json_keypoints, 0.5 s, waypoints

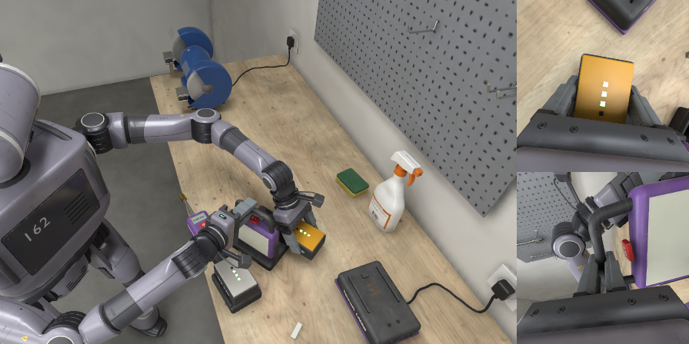R 518 245 194, 18 97 -16, -3 -16 -99, 13. L 654 302 66, 47 -10 -88, -21 -98 0, 76. Camera 774 -260 920, -29 62 -73, 90 43 1
{"right": {"points": [496.6, 129.0, 213.8, 519.0, 248.1, 210.6, 518.0, 242.7, 177.8]}, "left": {"points": [597.7, 314.1, 171.0, 644.0, 255.3, 65.7, 663.8, 349.0, 65.6]}}

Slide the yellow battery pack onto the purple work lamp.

{"right": {"points": [496.2, 128.9, 213.7, 518.4, 246.9, 204.1, 517.9, 243.7, 184.3]}, "left": {"points": [548.9, 324.0, 161.4, 596.1, 269.9, 56.2, 614.0, 353.8, 56.0]}}
